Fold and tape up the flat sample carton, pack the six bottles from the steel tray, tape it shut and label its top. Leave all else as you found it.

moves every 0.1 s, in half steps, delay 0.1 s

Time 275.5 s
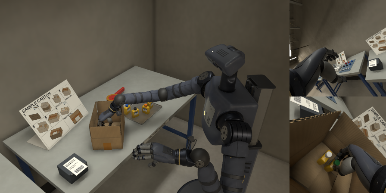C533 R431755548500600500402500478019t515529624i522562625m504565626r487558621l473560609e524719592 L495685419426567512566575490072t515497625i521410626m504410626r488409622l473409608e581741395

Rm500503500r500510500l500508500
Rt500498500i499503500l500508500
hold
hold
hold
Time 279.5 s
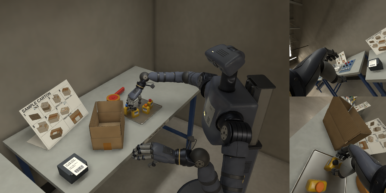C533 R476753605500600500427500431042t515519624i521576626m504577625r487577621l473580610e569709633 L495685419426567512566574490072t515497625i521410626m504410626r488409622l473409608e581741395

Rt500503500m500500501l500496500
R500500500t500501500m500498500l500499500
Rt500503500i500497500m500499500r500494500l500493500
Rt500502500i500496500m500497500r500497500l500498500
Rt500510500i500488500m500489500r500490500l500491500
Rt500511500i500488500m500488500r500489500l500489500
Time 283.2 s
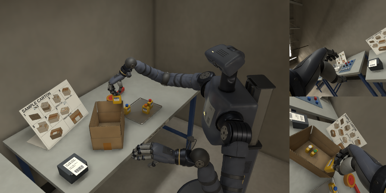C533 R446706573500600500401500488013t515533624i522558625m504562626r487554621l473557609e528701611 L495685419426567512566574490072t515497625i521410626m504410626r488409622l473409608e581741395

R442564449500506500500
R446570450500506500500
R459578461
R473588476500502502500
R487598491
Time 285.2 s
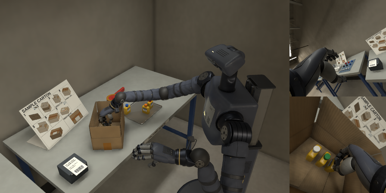C533 R430755559500600500400500495016t515530624i522559625m504564626r487555621l473558609e526719596 L495685419426567512566575490072t515497625i521410626m504410626r488409622l473409608e581741395

Rt500494500i500508500m500505500r500512500l499512500
Rt500496500r500510500l500510500
Rt500498500i499504500r500508500
Ri499502500l500503500
hold
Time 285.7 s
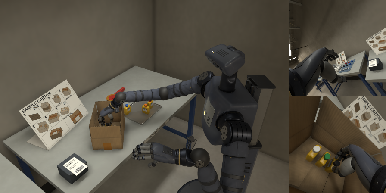C533 R430755559500600500400500495029t515525624i522568625m504569626r487568621l473570609e526719596 L495685419426567512566575490072t515497625i521410626m504410626r488409622l473409608e581741395

hold
R500492500
R500462500
R500430500
R500408500
R502400501r500501500
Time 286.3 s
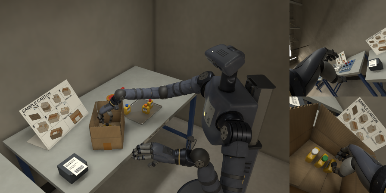C533 R430747559500600500400500495030t515524624i521569625m504569626r487569621l472571609e524716596 L495685419426567512566574490072t515497625i521410626m504410626r488409622l473409608e581741395

R510404508498500500500
R519416520496498501500t500496500i500504500m500504499r500504500l500504500
R537432538489496507500r500504500
R553446555482494511500e556500575
R568460565477494514500t500494500i500506500m500505500r500506500l500506500e578504589
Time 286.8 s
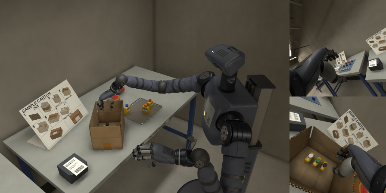C533 R434724563497600497400497493035t515522624i521572625m504572625r487572621l472574609e524709602 L495685419426567512566574490072t515497625i521410626m504410626r488409622l473409608e581741395

R574466572477492514500t500496500i500504500r500504500l500504500e592506588
R580472571480492511500t500493500i500507500m500506500r500506500l500507500e599500582
R583476568485492508500i500504500r500504500l500504500
R581482560496492499500
R576488555506492490500
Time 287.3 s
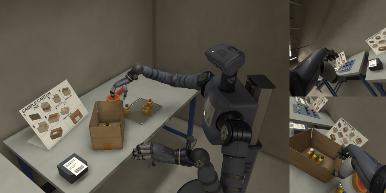C533 R453715580486597479402484489050t515515624i521579625m504579625r487579621l472582609e548709624 L495685419426567512566575490072t515497625i521410626m504410626r488409622l473409608e581741395

R575492553513494484500
R577496553513494484500
R577502553513492486500
R572508550511492487500
R558514541511494487500e559448522
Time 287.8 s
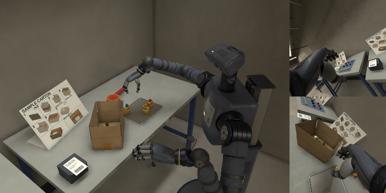C533 R474713595497599487402495481052t515513624i521580625m504580625r487581621l472583609e567696637 L495685419426567512566575490072t515497625i521410626m504410626r488409622l473409608e581741395

R545520532510494489500e532502504
R541530531508492490500e523550494
R541548539508488492500e528572487
R539566542509486494500
R530582538509484494500
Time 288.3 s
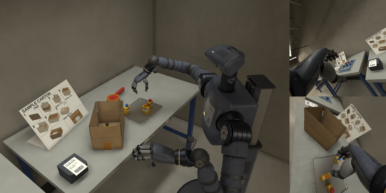C533 R488720605506600496404505474052t515513624i521580625m504580625r487581621l472583609e578698638 L495685419426567512566574490072t515497625i521410626m504410626r488409622l473409608e581741395

R521590534509484494500
R516594531507484496500
R513586526507486496500
R508550515
R503514505
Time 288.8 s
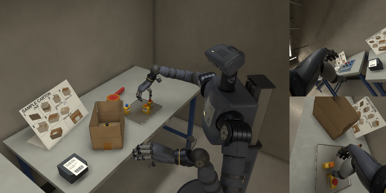C533 R494743614511599504409512461052t515513624i521580625m504580625r487581621l472583609e586712633 L495685419426567512566574490072t515497625i521410626m504410626r488409622l473409608e581741395

hold
hold
R500522500t500503500i500499500r500498500l500498500
R500544500t501507500i500497500m500499500r500494500l500494500
R500550500t500504500m500497500r500497500l500496500
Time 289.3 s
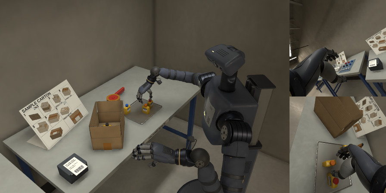C533 R494746615511599505409512461051t515514624i521580625m504580625r487580621l472582609e586713633 L495685419426567512566575490072t515497625i521410626m504410626r488409622l473409608e581741395

R500540500t500505500i500495500m500495500r500495500l500495500
R500522500i500495500
Rt500499500i500499500m500499500
Rt500505499i500498500m500499500
Rt500502500i500497500m500497500r500497500l500496500
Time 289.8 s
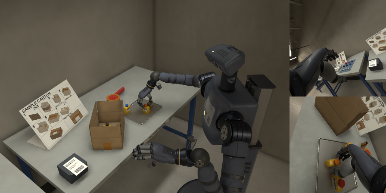C533 R494755615511599505409512461040t515520624i521574625m504575625r487574621l472576609e587716631 L495685419426567512566575490072t515497625i521410626m504410626r488409622l473409608e581741395

Rt500511500i500488500m500489500r500489500l500488500
Rt500510500i500488500m500489500r500488500l500488500
Rt500511500i500488500m500488500r500489500l500490500
Rt500503500i500494500m500502500r500495500
Ri500499500m501500500r500497500l500497500
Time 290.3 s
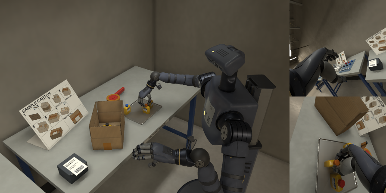C533 R494755615511599505409512461019t515530624i521562626m504565625r487562622l472563609e587716631 L495685419426567512566575490072t515497625i521410626m504410626r488409622l473409608e581741395

Rt501507498i500498499m501499499
Rt501509497i500496498
Rt500505498i500497498
Rt500503499
Ri499496499
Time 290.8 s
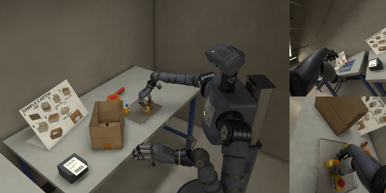C533 R494755615511599505409512461017t515532624i521562625m504564625r487559622l472561609e587716631 L495685419426567512566575490072t515497625i521410626m504410626r488409622l473409608e581741395

Rt501505499i499495499
Rt501507498
hold
Rt501508498i500494498m500498499r500498500l500499500
hold
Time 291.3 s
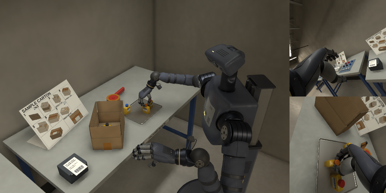C533 R494755615511599505409512461016t515532624i521562625m504564625r487559622l472561609e588716631 L495685419426567512566575490072t515497625i521410626m504410626r488409622l473409608e581741395

hold
R500462498m500498500
R497424495
R481410480500498500500
R466418465500496500500
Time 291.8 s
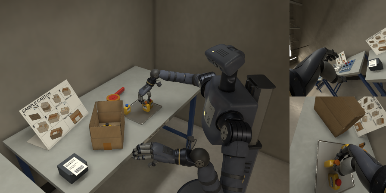C533 R494747615511599505409512461016t515532624i521562625m504563625r487557622l472560609e586713633 L495684419426567512566574490072t515497625i521410626m504410626r488409622l473409608e581741395

R459432461500496500500t501509497i500493498m500497499
R461446460500496500500t501511497i500492498e453432518
R463454462e453438512
R464452464498498500500t501511497i499491498m500496499l500499500e448478497
R459448461498496500500r500499500
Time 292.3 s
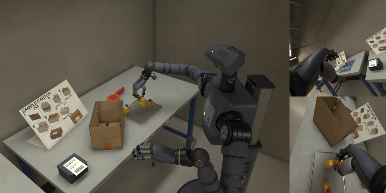C533 R484730605511599506410513458015t515533623i522561625m504563625r487557622l472560609e573697638 L495685419426567512566574490072t515497625i521410626m504410626r488409622l473409608e581741395

R456446456499494502500t501511497i499491497m500495498
R448440449
R444432442500496500500
R441432439500494500500
R441440439500492502500
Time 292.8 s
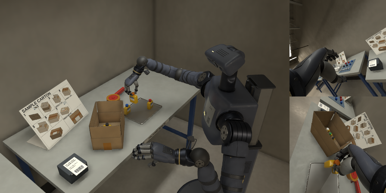C533 R472715593511599505412512454014t515532624i521560625m504562625r487556621l472559609e551702629 L495684419426567512566575490072t515497625i521410626m504410626r488409622l473409608e581741395

R436450436500490502500
R431458433500486500500
R426472426500480500500
R425488422500476502500
R436504419500474502500
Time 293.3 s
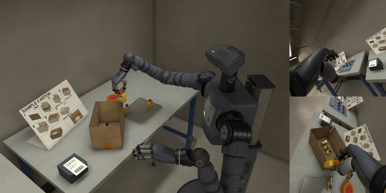C533 R454703575511599507418513444014t515532624i521560625m504562625r487556621l472559609e526698611 L495684419426567512566575490072t515497625i521410626m504410626r488409622l473409608e581741395

R451518420500474502500
R472534421499470502500
R490546418499468502500
R508558418500466502500
R519564419500466500500
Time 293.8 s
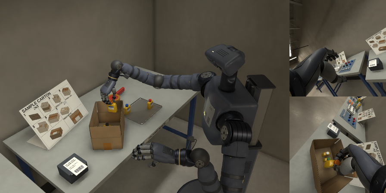C533 R443709553508599509436512424014t515532624i521560625m504562625r487556621l472559609e515697595 L495685419426567512566574490072t515497625i521410626m504410626r488409622l473409608e581741395

R522574431500470500500
R518584448498478500500
R510596473498488500500
R504604491
R502608500
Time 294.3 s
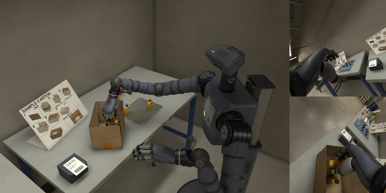C533 R447730537505599511455512412014t515532624i521560625m504563625r487556621l472559609e517709589 L495685419426567512566574490072t515497625i521410626m504410626r488409622l473409608e581741395

R500600502
R500576500
R500550500
R500524500
hold
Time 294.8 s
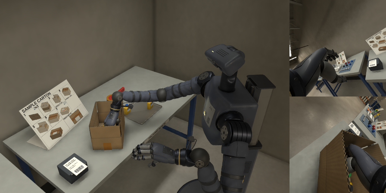C533 R447753537505599511455512412014t515532624i521560625m504563625r487556621l472559609e522718589 L495685419426567512566574490072t515497625i521410626m504410626r488409622l473409608e581741395

hold
hold
Rt500509497i499494498m501497499
Rt500503500i500498500m500499500
Rt500499500i500501500m500501500r500501500l500501500
Rt500498500i500502500m500502500r500503500l500503500
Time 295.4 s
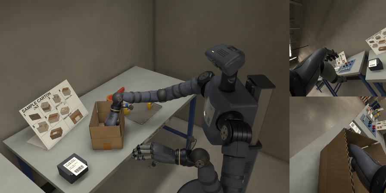C533 R447754537505599511455512412015t515532624i521560625m504562625r487556621l472559609e522719589 L495685419426567512566575490072t515497625i521410626m504410626r488409622l473409608e581741395

Rt500497500i500504500m500504500r500504500l500504500
Rt500496500i500505500m500505500r500505500l500505500
Rt500496500i500506500r500510500l500509500
Rt500497500r500509500l500509500
Rt500498500
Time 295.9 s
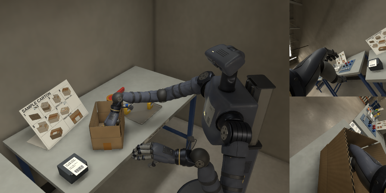C533 R447754537505599511455512412025t515527624i521566625m504568625r487563621l472565609e522719589 L495685419426567512566574490072t515497625i521410626m504410626r488409622l473409608e581741395

hold
hold
hold
R500490500
R500450500
R500408500
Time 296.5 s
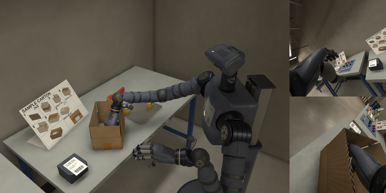C533 R447753537505599511455512412029t515525624i521568625m504568625r487569621l472571609e522719589 L495685419426567512566575490072t515497625i521410626m504410626r488409622l473409608e581741395

R502390501
R503390505t500498500i500503500m500503500r500503500l500502500
R508400523499506504500
R513412544497514511500t500496500i500504500m500504500r500504500l500504500
R520426569494522516500t500495500i500505500m500505500r500505500l500505500
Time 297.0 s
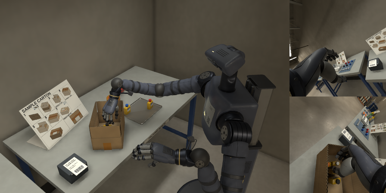C533 R447727539504599510453511412032t515524624i521570625m504571625r487571622l472573609e517709591 L495685419426567512566575490072t515497625i521410626m504410626r488409622l473409608e581741395

R527436584493528520500
R536450594491530523500t500493500i500507500m500507500r500507500l500506500
R543460596491530523500t500496500i500503500m500503500r500503500l500503500
R546474593493532514500t500495500i500504500m500504500r500504500l500505500
R549486589492534502500
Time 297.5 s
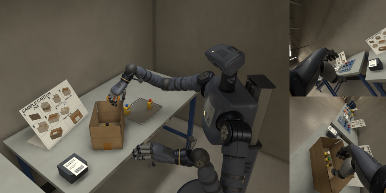C533 R455711561486599504432494427047t515516624i521578625m504578625r487579622l472580609e532709611 L495685419426567512566575490072t515497625i521410626m504410626r488409622l473409608e581741395

R555496585491534496500l500502500
R558504584490534492500e582496556
R563514585490536492500e592494553
R563522587492536492500
R562528583492534492500e596494538
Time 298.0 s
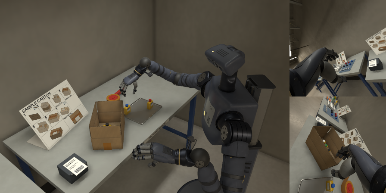C533 R470710584488599500412490453051t515514624i521580625m504580625r487580622l472583609e554708628 L495685419426567512566575490072t515497625i521410626m504410626r488409622l473409608e581741395

R560534582492534492500e589520517
R557546578495536495500e584546497
R555554577500538500500e580564482
R552562576503538503500
R550568574501538504500
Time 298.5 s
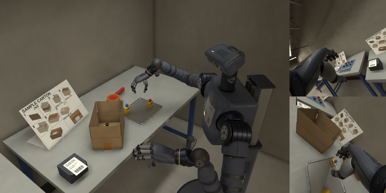C533 R485720606491600498402491484051t515514624i521580625m504580625r487581622l472583609e578716631 L495685419426567512566575490072t515497625i521410626m504410626r488409622l473409608e581741395

R550572574500538502500
R547576573502538501500
R547578571503538503500
R543574565503536503500
R527548543502522501500
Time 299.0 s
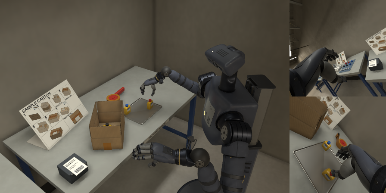C533 R498738625487599502403486519051t515514624i521580625m504580625r487581622l472583609e598733619 L495685419426567512566574490072t515497625i521410626m504410626r488409622l473409608e581741395

R510520516
hold
R500502498500500498500
hold
hold
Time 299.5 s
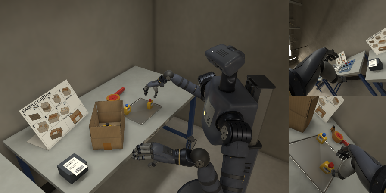C533 R502745631486599504405486528051t515514624i521580625m504580625r487581622l472583609e602736614 L495685419426567512566575490072t515497625i521410626m504410626r488409622l473409608e581741395

R498524499t500501500r500498500l500498500
R497544497t501506500i500497500m500499500r500494500l500494500
R500550498t500504500m500497500r500497500l500497500
R500540500t500505500i500495500m500495500r500495500l500495500
R500522500t500503500i500495500
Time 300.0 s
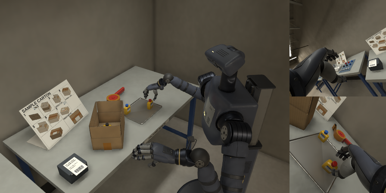C533 R501752631487599504405486528046t515517624i521578625m504579625r487576622l472578609e604738612 L495685419426567512566574490072t515497625i521410626m504410626r488409622l473409608e581741395

R500508500t500499500i500499500m500499500
Rt500505500i500498500m500499500
Rt500502500i500497500m500497500r500497500l500497500
Rt500511500i500488500m500489500r500488500l500488500
Rt500511500i500488500m500489500r500488500l500488500
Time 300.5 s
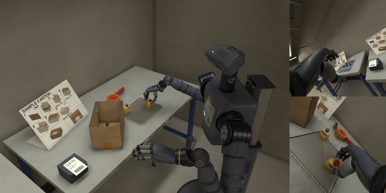C533 R501755631487599504405486528038t515521624i521573625m504575625r487573622l472575609e604739610 L495685419426567512566575490072t515497625i521410626m504410626r488409622l473409608e581741395

Rt500511500i500488500m500488500r500489500l500489500
Rt500503500i500494500m500495500
Rt500498500i500499500m500495500
Rt500504499i499497499m500500499r500497500l500497500
Rt501511497i499495498m500500499
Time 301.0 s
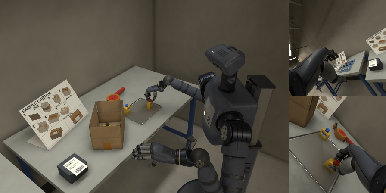C533 R501755631487599504405486528017t515529625i522561626m504562625r487559622l472561609e604739610 L495685419426567512566575490072t515497625i521410626m504410626r488409622l473409608e581741395

Rt501514496i499494498m500500499
Rt501509497i500495498
Rt501509498i500493498m501496499r500498500l500499500
Rt501508498
Rl500499500
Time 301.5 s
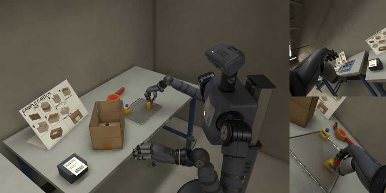C533 R501755631487599504405486528015t515532624i521561626m504563625r487557622l472559609e604739610 L495685419426567512566575490072t515497625i521410626m504410626r488409622l473409608e581741395

hold
hold
R500462498t500510497m500497499
R495426495500498500500
R479412483500488500500t501511497i499493498m500496499
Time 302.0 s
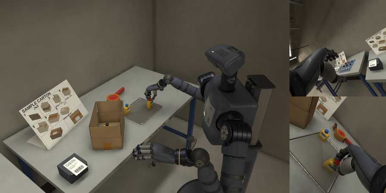C533 R501750630487599504405486528015t515532624i521560626m504563625r487555622l472558609e604738611 L495685419426567512566575490072t515497625i521410626m504410626r488409622l473409608e581741395

R463420466500478500500t501512497
R448426451500468500500t501513496i499492497
R439430445500464500500
R436430442500462500500m500495498
R433430441498462500500
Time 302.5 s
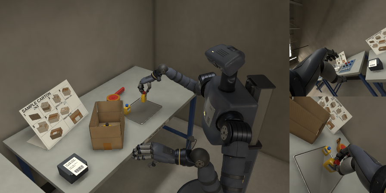C533 R489729619486599501401486504014t515532624i521560625m504563625r487555622l472558609e589728624 L495685419426567512566575490072t515497625i521410626m504410626r488409622l473409608e581741395

R433432441498460500500
R434434442499462502500
R439440445499464502500
R442444449499466502500
R442448449498466500500
